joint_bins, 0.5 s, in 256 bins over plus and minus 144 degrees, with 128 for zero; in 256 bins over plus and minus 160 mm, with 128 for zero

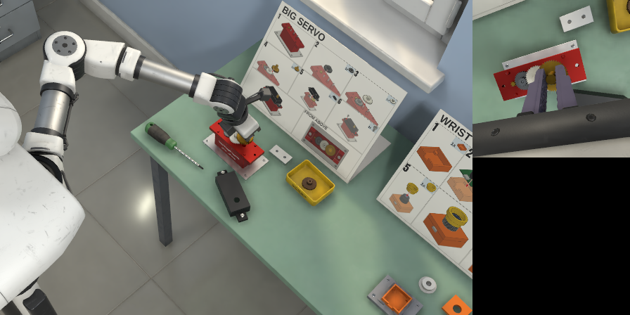R joints -45 98 98 108 102 68 -58, 791 -81 122, 34 -5 -94, -15 -99 0, 13. Torso joints 585. Camera 8 -647 1494, 43 33 -84, 66 -75 5

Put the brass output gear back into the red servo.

128 128 128 128 128 128 128 0 128
